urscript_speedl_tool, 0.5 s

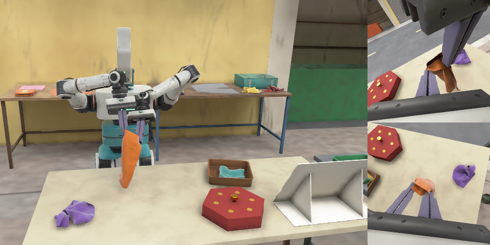R -254 517 1447, 15 96 -23, -94 7 -32, 2. L -187 550 1446, 1 57 -82, -98 18 11, 2. Base. Camera 1606, 1 30 95, 100 -4 0

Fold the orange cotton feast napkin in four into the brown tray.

speedl(in_tool([-0.033, 0.004, -0.002, 0.11, -0.05, -0.61]), a=5) # right
rq_move(255) # right
speedl(in_tool([-0.016, -0.001, -0.036, -0.27, -0.24, 0.37]), a=5) # left
rq_move(248) # left
set_base([0.000, 0.000, 0.000])
